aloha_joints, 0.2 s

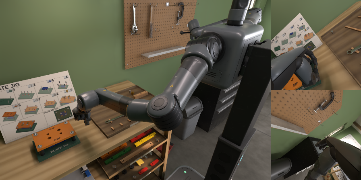R joints 50 105 -63 133 44 -97 105, 474 -470 359, -5 -36 -93, 49 -82 29, 96, tips 17 -13 122, 29 106 123, 6 107 125, -18 107 121. L joints -21 62 6 99 62 -42 0, 451 557 106, 0 1 -100, -100 -1 0, 2, tips 17 -33 107, 25 -57 109, 6 -45 66, -14 -43 58. Torso joints 845. Base. Camera -226 828 687, 64 -59 -49, -67 -74 1
[-0.372, 1.084, 0.099, 1.732, 1.078, -0.735, -0.004, 0.02, 0.017, -0.033, 0.107, 0.025, -0.057, 0.109, 0.006, -0.045, 0.066, -0.014, -0.043, 0.058, 0.871, 1.831, -1.092, 2.330, 0.768, -1.700, 1.839, 1.00, 0.017, -0.013, 0.122, 0.029, 0.106, 0.123, 0.006, 0.107, 0.125, -0.018, 0.107, 0.121, 0.845, 0.000, 0.000, 0.000]

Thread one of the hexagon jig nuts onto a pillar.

[-0.315, 1.066, 0.104, 1.628, 0.991, -0.748, 0.121, 0.00, 0.018, -0.036, 0.107, 0.025, -0.054, 0.107, 0.006, -0.045, 0.065, -0.013, -0.043, 0.058, 0.871, 1.830, -1.092, 2.329, 0.767, -1.700, 1.839, 1.00, 0.017, -0.013, 0.122, 0.029, 0.106, 0.124, 0.006, 0.107, 0.125, -0.018, 0.107, 0.121, 0.845, 0.000, 0.000, 0.000]
